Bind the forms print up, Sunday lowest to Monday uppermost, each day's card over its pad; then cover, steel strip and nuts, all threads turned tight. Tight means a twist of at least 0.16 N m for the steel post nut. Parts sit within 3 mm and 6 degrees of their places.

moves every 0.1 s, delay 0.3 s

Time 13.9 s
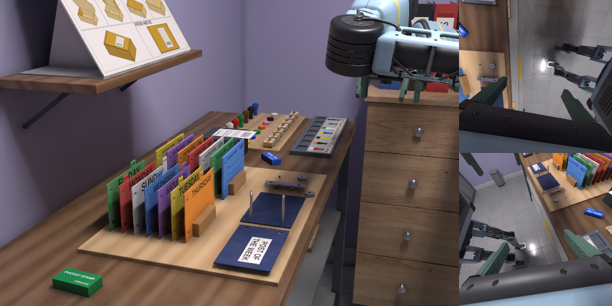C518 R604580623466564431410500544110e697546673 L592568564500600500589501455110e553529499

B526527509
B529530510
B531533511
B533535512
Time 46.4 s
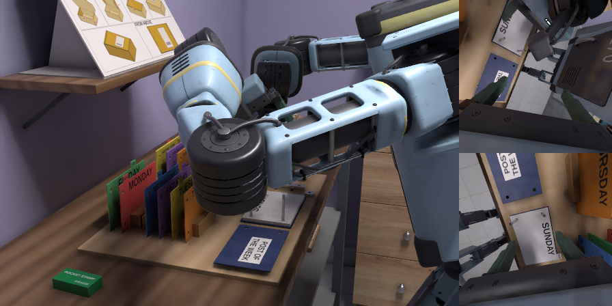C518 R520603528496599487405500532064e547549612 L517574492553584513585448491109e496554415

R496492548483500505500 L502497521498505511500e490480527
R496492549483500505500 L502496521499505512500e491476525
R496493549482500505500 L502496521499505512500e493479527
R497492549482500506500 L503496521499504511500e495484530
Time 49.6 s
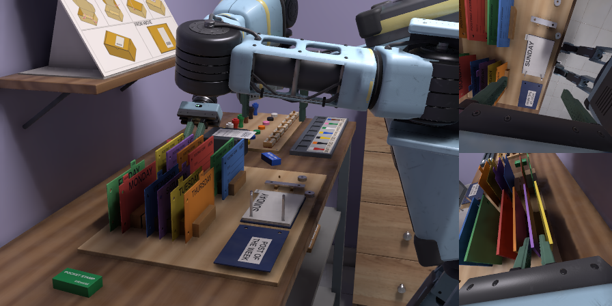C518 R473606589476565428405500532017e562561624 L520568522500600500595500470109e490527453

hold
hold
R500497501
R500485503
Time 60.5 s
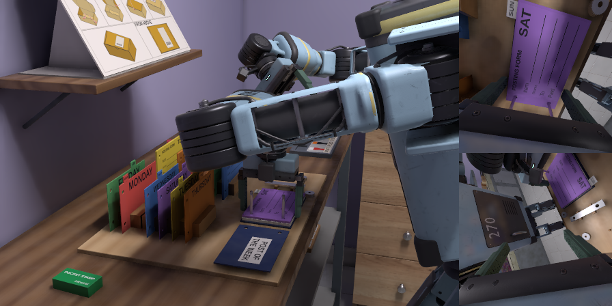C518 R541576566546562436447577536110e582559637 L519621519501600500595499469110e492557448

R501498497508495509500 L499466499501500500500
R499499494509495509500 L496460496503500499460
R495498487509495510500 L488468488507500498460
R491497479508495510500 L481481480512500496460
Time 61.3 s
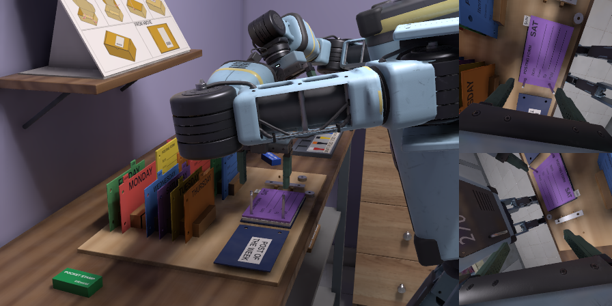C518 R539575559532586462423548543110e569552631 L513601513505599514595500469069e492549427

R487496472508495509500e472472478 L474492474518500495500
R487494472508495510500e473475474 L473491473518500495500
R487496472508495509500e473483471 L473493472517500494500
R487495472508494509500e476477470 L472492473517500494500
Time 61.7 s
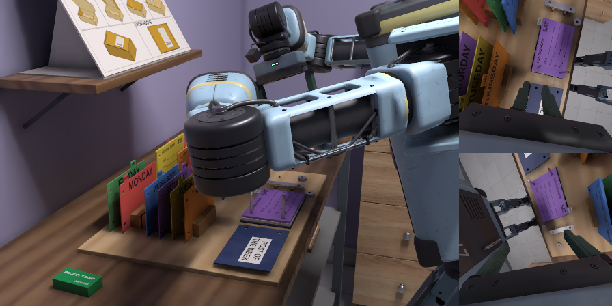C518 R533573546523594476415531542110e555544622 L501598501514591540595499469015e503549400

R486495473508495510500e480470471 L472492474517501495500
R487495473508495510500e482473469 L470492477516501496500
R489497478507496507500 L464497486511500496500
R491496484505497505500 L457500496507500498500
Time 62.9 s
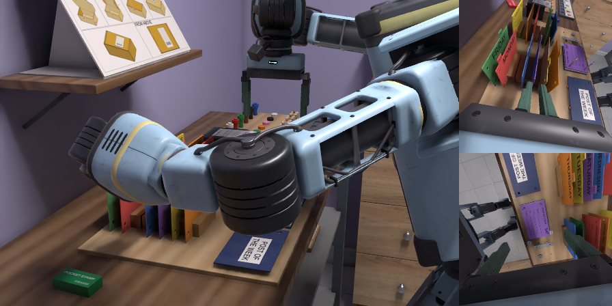C518 R522569525500600500405500532110e539528599 L461596487525564573595500468015e505556398

hold
hold
hold
L502505507
L505511514
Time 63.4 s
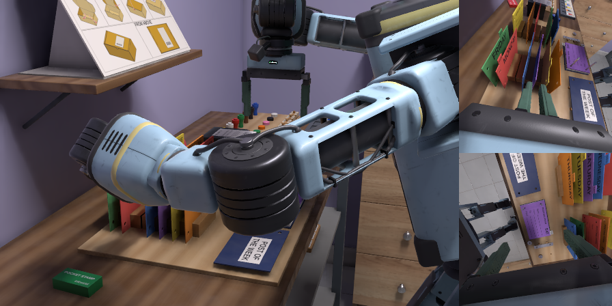C518 R522569525500600500405500532110e539528599 L461596488524564573595500468015e506556398

L506516519500499500500e496504508
L506518520
L504513515499499501500
L503508508
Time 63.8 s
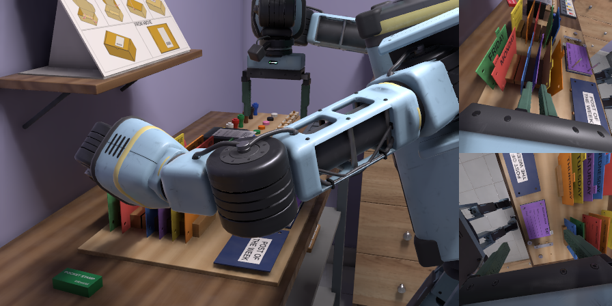C518 R522569525500600500405500532110e539528599 L463600493524564573595500469015e505558400

L501502503
hold
hold
L500500500500500500485
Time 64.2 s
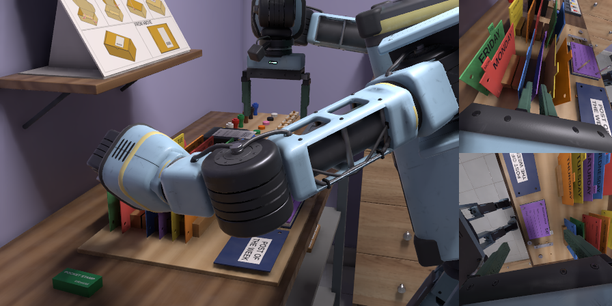C518 R522569525500600500405500532110e539528599 L464604497523565572595501470015e504559402

hold
hold
L500500500
L500492500
L500479500
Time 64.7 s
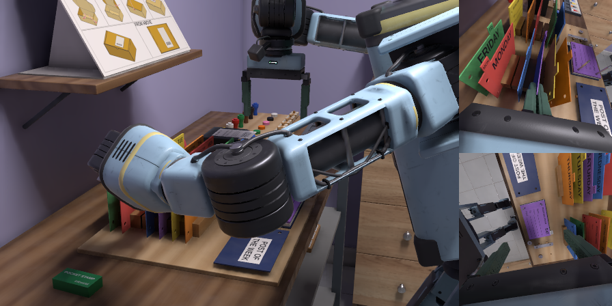C518 R522569525500600500405500532110e539528599 L464604497522565572595501470002e504559402

L500470500
L500469500
L500477500
L500490500
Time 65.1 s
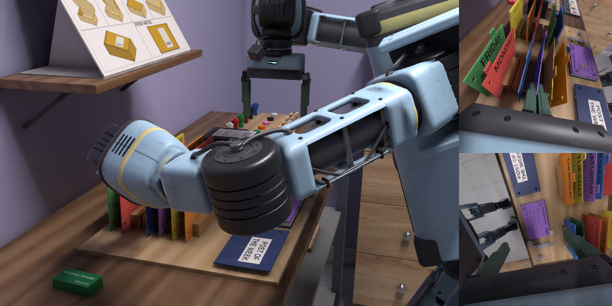C518 R522569525500600500405500532110e539528599 L464598497522565572595501470001e503557401

hold
hold
L500500500
hold
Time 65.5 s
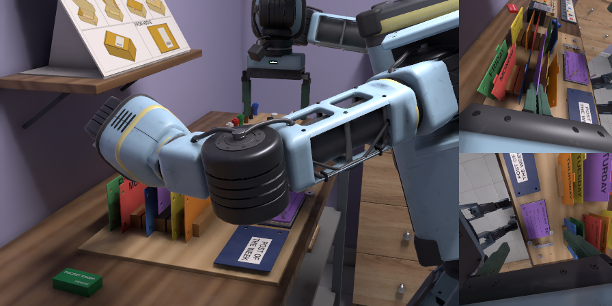C518 R522569525500600500405500532110e539528599 L464590497523565572595501470001e503554401

hold
L499492495
L497481490
L494468483e502484491
L493461478e502481490
L496463479499500497500e502484493
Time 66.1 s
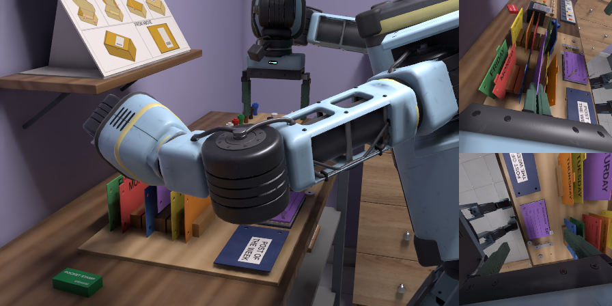C518 R522569525500600500405500532110e539528599 L463585494523565573595500470001e503553399

L502470483498500494500e501488496
L510484491497501490500e500493499
R500501500 L517498497496500485500
L521503500495500483500
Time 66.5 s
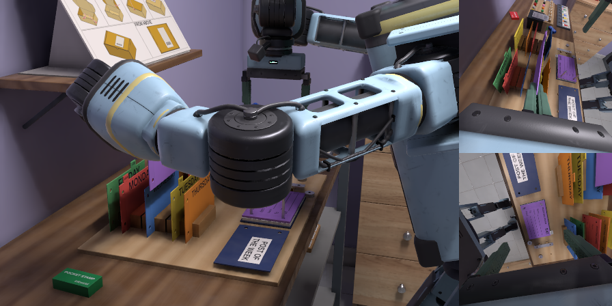C518 R522569525500600500405500532110e539528599 L462571487525565572595496470001e504546396

L522504501494501483500
L522504501494501482500
L522504501495500482500
L522504501495500482500
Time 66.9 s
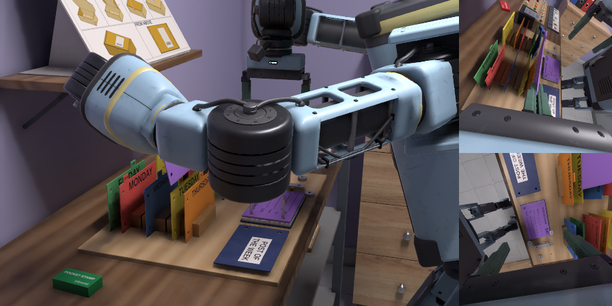C518 R522569525500600500405500532110e539528599 L471571486541562567591471471001e504546397

L522504501494500482500
L521504501494500483500e499502502
L521503501495500483500e500502501
L522502502495500482500e500504502
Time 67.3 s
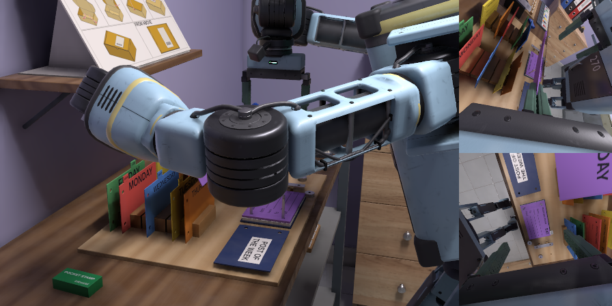C518 R522569525500600500405500532110e539528599 L480573486557554561580445475001e503548398

L522503505494501482500
L522503514494501482500
L522502524495500483500
L523502531495500483500
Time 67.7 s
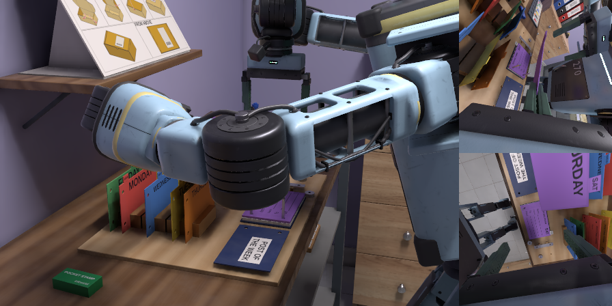C518 R522569525500600500405500532110e539528599 L490574487570542557562424480001e503550400

L524502534495500483500
L523501536495500483500e494525524
L522501536495500482500e498534526
L522502536495500482500e502539528
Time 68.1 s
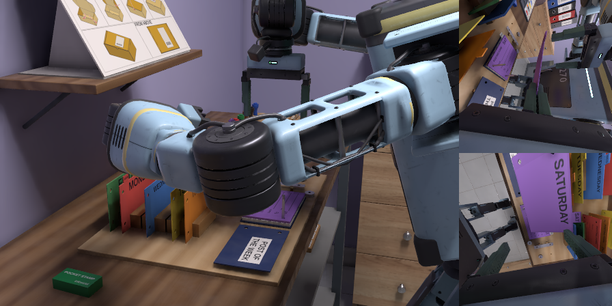C518 R522569525500600500405500532110e539528599 L500575500580527554539409487001e500556407

L521500535495500483500e506538529
L520501532495500485500e508536527
L517501527496500487500e509530524
L510501517498500491500e507519515
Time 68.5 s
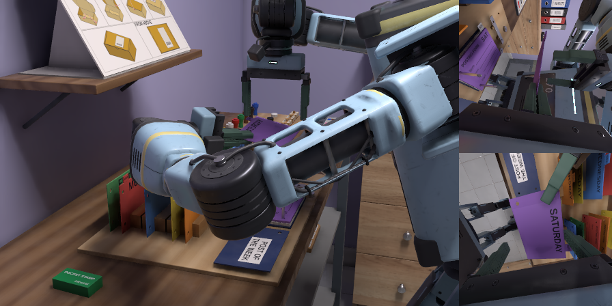C518 R522569525500600500405500532110e539528599 L510576516585509552513401495001e500572420

L504499507499499496500e503506506
hold
L500500500
hold
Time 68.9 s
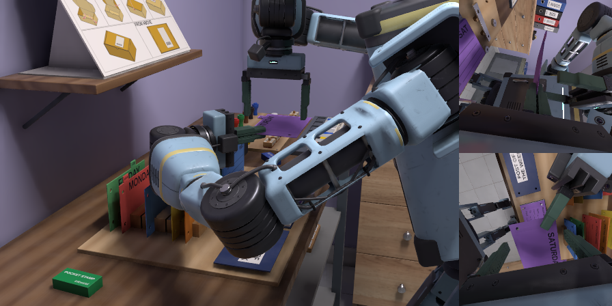C518 R522569525500600500405500532110e539528599 L516576524586500552500400500001e503580427

hold
hold
R500505501
R501511501
R502514501
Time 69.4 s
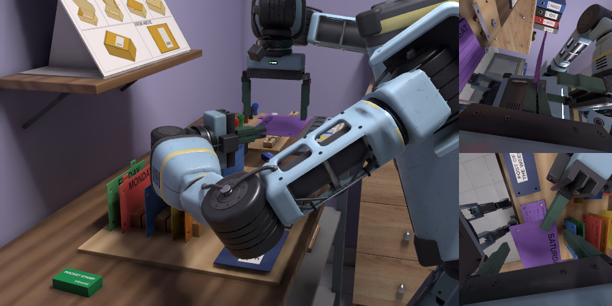C518 R522569525500600500405500532110e539528599 L516576524585500552500400500001e503580427

R501515501500501500500
R501515501
R501512501
R500506500
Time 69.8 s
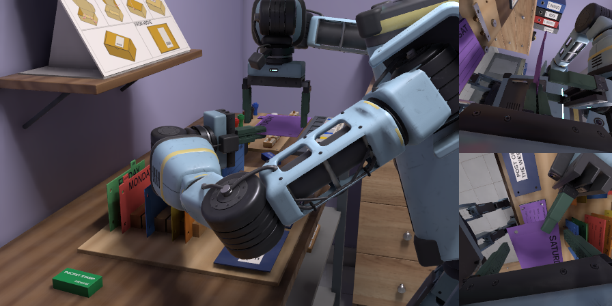C518 R523575526500600500405500533110e539531600 L516576524585500552500400500001e503580427

hold
hold
R500500500500500500484
hold
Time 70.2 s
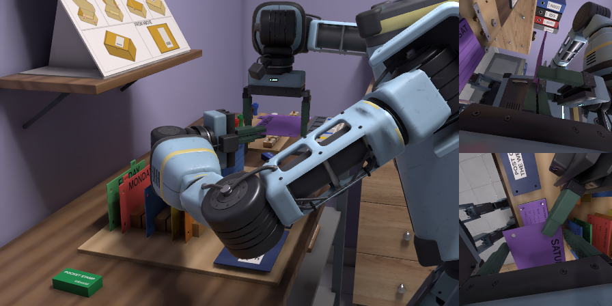C518 R523578526500600500406500533110e539533600 L515576524585500552500400500001e503580427

hold
hold
L501500500500500500521
hold
hold
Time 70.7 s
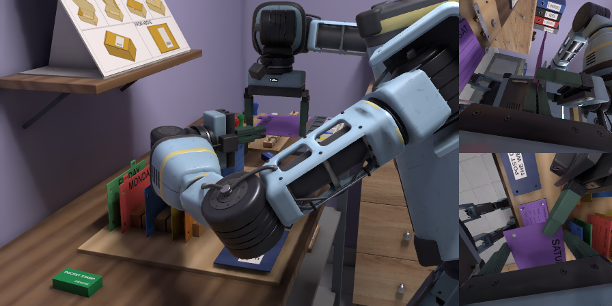C518 R523578526501600500406500533104e539533600 L515576524585500552500400500001e503580427

hold
L498500499
L491500494
R500501500 L483500488
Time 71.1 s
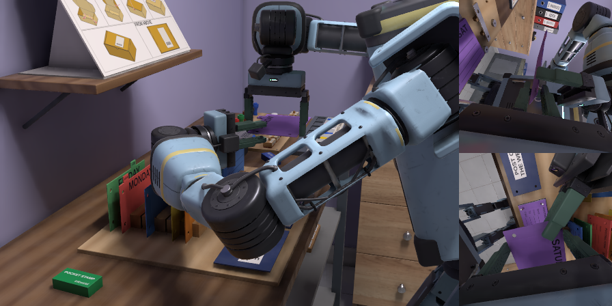C518 R523578526500600500406500533104e539533600 L516576524585500552500400500022e503580427

R500507500 L480500480500502503500
R500515500 L482500474499503506500
R499529501 L496500470498504511500
R499542502 L510500467498506515500
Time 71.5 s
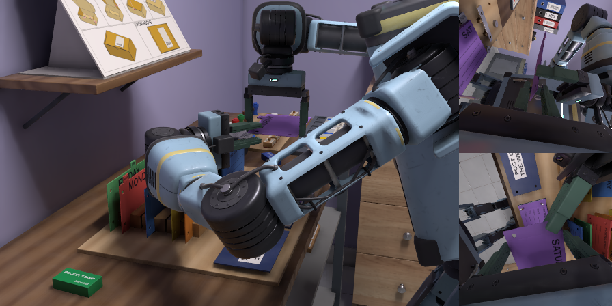C518 R523579526500600500406500533104e539534600 L509576519586501551502400500022e503578425

R500546501 L517500466498507516500
R500542501e502521502 L517500468498507515500e502483473
R500532501e502514501 L513500476498505512500
R500520500 L508500485499504508500
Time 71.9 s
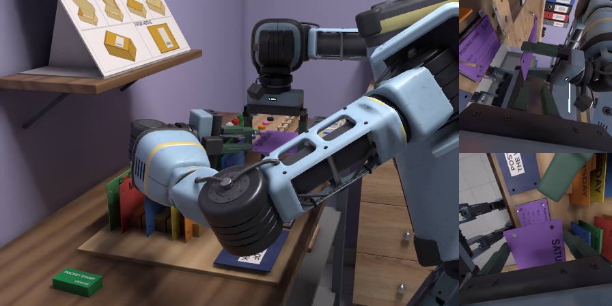C518 R523593526501600500406501533104e540544601 L510576506587517545519402502022e503573415

R499509500 L504500493
R500504500500499500500 L501500498500501501500
hold
hold
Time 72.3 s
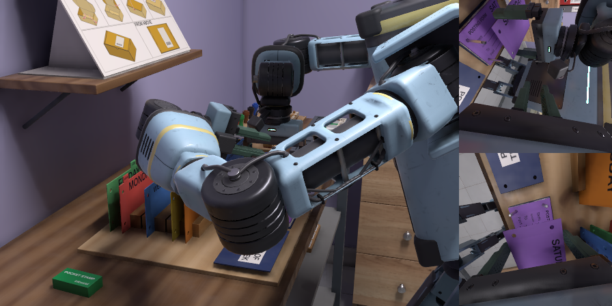C518 R523606526500600500406500533104e540548601 L515576497587532539534406502022e503568409

hold
hold
hold
R498500493500501500500
R496501486
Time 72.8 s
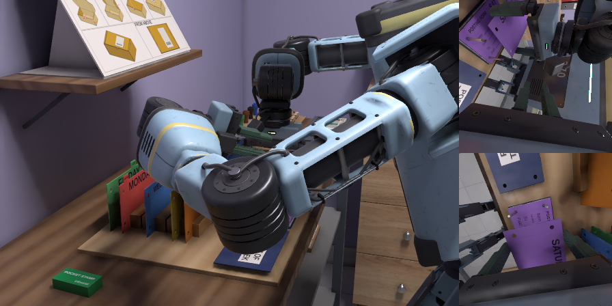C518 R523606526500600500405500532104e540548601 L515576497586532538535406501022e503568409

R495502481500501500500
R495502481500501501500
R497504488
R499506496
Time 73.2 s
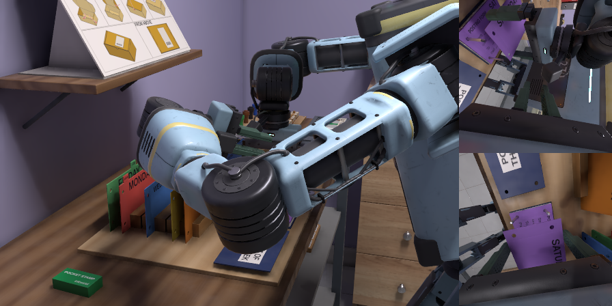C518 R521606521500600500406500533104e538549596 L515576497587532538535406501022e503568409

R500507499
R500507500
R500505500
hold
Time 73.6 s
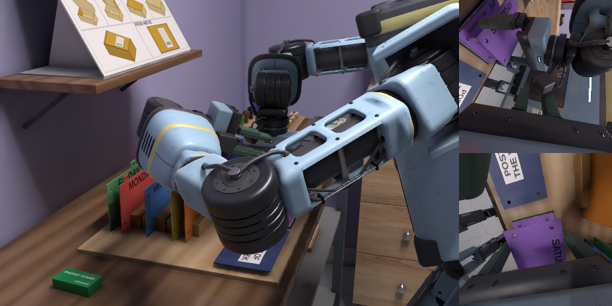C518 R520609518500600500406500534104e537550593 L515576497586532538535406501022e503568409

hold
hold
R500509500 L501500499500501503540
R500519500 L501500498499502506540
R500522500 L501499496499504509540
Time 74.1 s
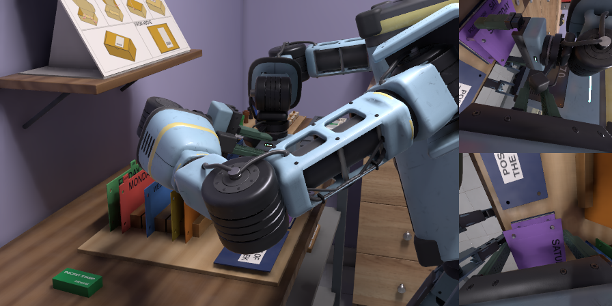C518 R520610518500600500406500534104e537551593 L515576497586532538535406501022e503568409

R500520500 L501499495499505511540
R500513500 L502500494498505513540
R500506500500500500510 L501500494498505514537
L501499494498506514500
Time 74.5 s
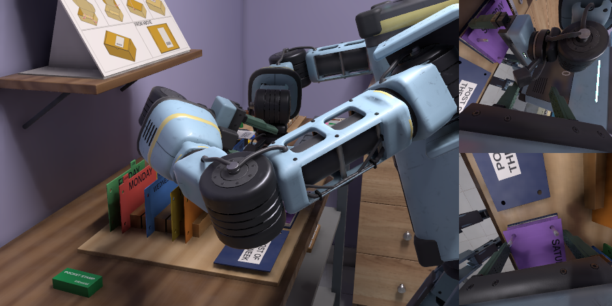C518 R520619518500600500406500534104e538556592 L516576495584544533546411500072e502565409

L501499494498506513500
L500499494498506513500
R500498500 L500499494498506513500
R500489500 L500499494499506513500
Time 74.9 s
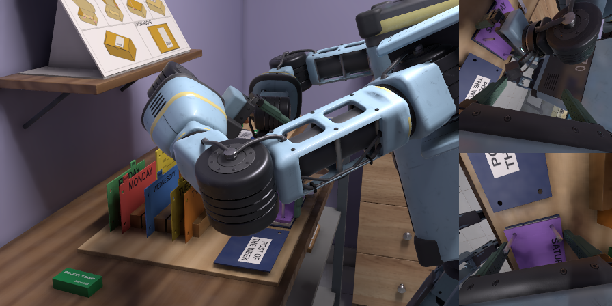C518 R520620518500600500406500534110e538557592 L517575492574563524565424498109e500561409

R500479501 L500499495499505513500
R500468504499500500500e498481508 L501498499498505513500
R500463509496500501460e502478516 L501497505498506513500
R498470523491500503460 L502497513498506513500
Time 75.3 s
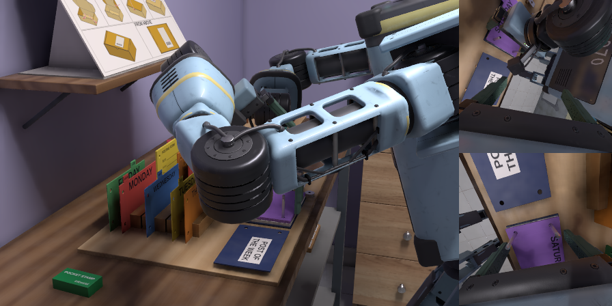C518 R520615518500600500406500534110e538555593 L516575490563576518578437493109e499557409

R497482537487500504460 L503496521498505514500
R496491545484499505460 L503496525498505514500
R496493547482499505460 L503496525499506513500e488485532
R496493548482500505460 L503496524499506513500e489478530
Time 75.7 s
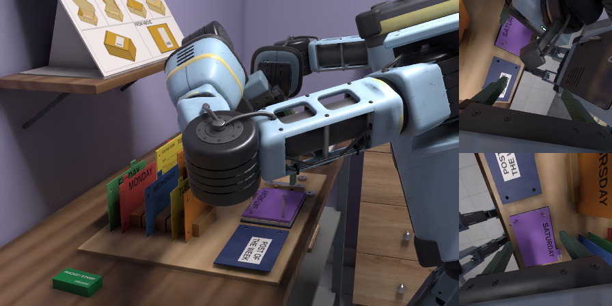C518 R520603528495599488406500534079e544549608 L517574495547588511588454488109e495553418

R496493548483500506467 L503495524498505513500e491473530
R496493548483499506500 L503495524498505513500e493476532
R496492549482499505500 L502495525499506513500e496480533
R496493549482500505500 L502496525499506513500e497477532
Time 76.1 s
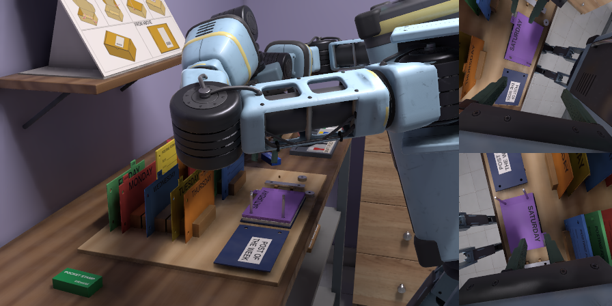C518 R518599551486590459405500533017e570552632 L519571508526596505595475480109e490544432

R495491549483500506500 L502494524499505513500e500470531
R494493548484499506500 L502496521498504512500e501477529
R490492545485499506500 L502495518499504510500e503483526
R480499538489499503500 L501499510499503505500
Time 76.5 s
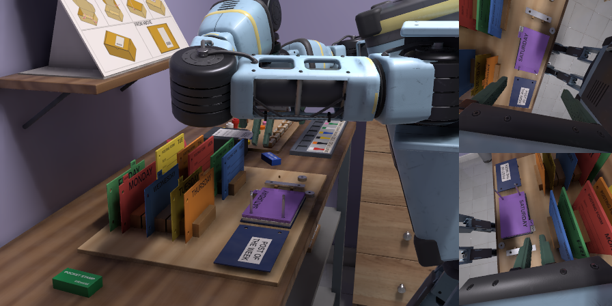C518 R517596570480577439405501532017e595553642 L520570517510600501596491473109e489533446

R469501530495500502500 L500499503500501502500
R469506517498500500500
R476507507
R487506501
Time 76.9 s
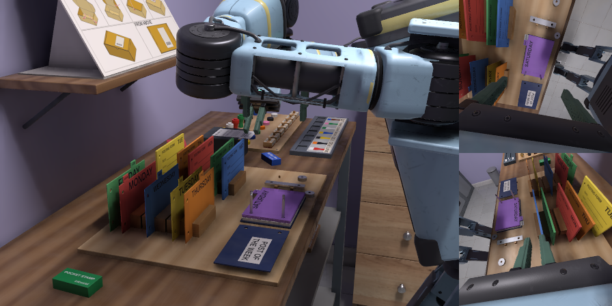C518 R509595588476565428405500532017e598555643 L521568522500600500595500469109e490529454

R496504498
hold
hold
hold
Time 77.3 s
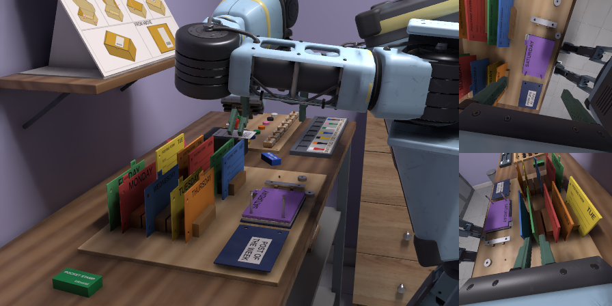C518 R502597590476564427405501532017e592557640 L521568522500600500595500469109e490529454

hold
hold
R498505493
R495511486
R494517481501500500500e490505495
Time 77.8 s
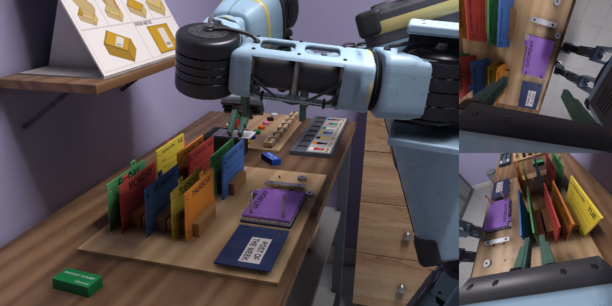C518 R503597590476564427405501532017e592557640 L521568522500600500595500469109e490529454

R494517480e490505495
R496512485
R498508492
R499503496
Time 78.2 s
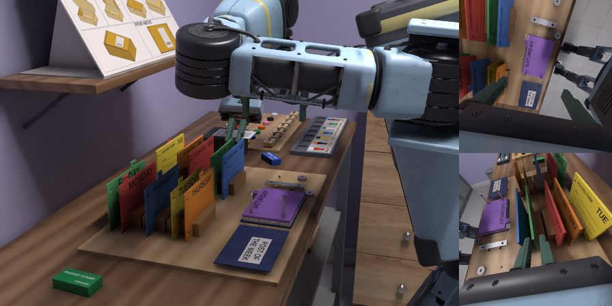C518 R500604582476565428405500532017e588560639 L521568522500600500595500470109e490528453

hold
R500500500
R500500501500500500483
hold
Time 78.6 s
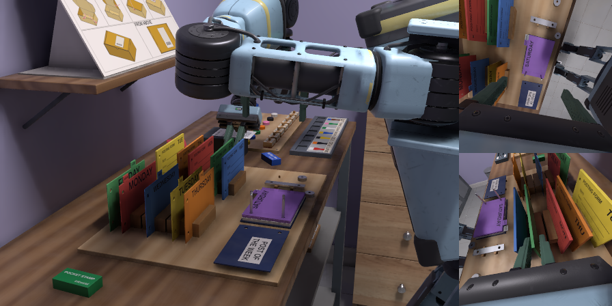C518 R499606580476565428405500532017e587561638 L521568522500600500595500470109e490529454

R500500500
hold
R500497500
R500485500
R500473500
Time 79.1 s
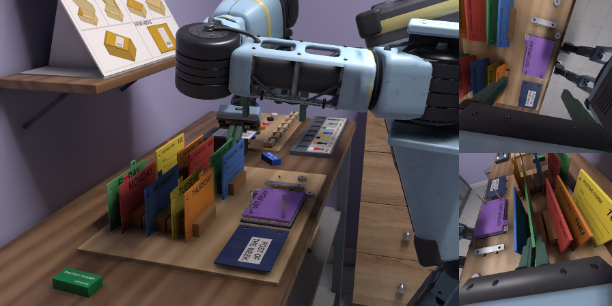C518 R499606580476565428405500532005e587561638 L521568522500600500595500469109e490529454

R500468500
R500472499
R500483499
hold
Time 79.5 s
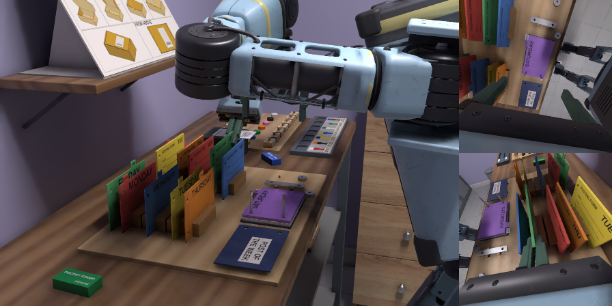C518 R499598580476565428405500532004e587558639 L521568522500600500595500470109e490529454

hold
hold
hold
R500490500e499492502
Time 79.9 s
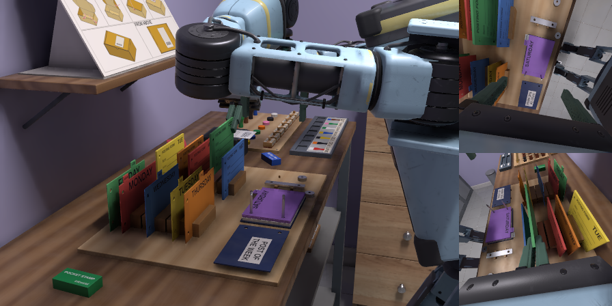C518 R499592580476565428405500532004e587556639 L521568522500600500595500470109e490529454

R500478500
R501466500500500499500
R502460499499500498500
R506470496498500493500
R510484494496500488500
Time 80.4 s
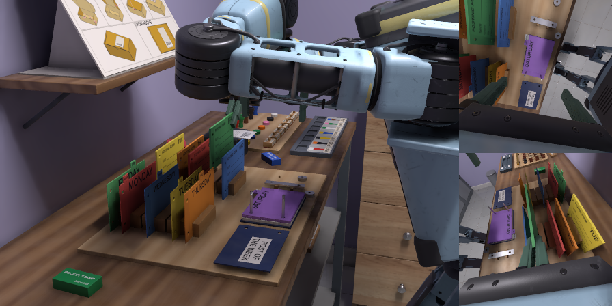C518 R499586580476565428405500532004e586552640 L521568522500600500595500470109e490529454

R513496493495500485500
R515501493494500483500
R516503492494499482500
R516503492494499482500e496499498
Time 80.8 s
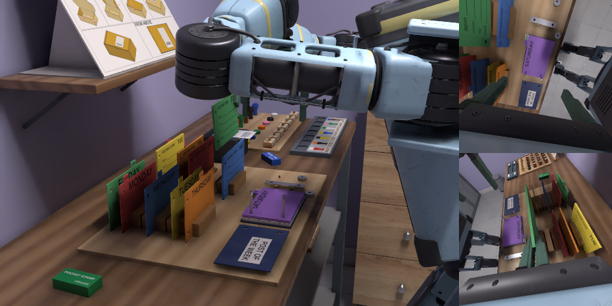C518 R502574578484565425406514532004e584549640 L521568522500600500595500469109e490529454

R516502492495500483500
R516501492495500483500
R516503492494500482500
R515502493494500482500
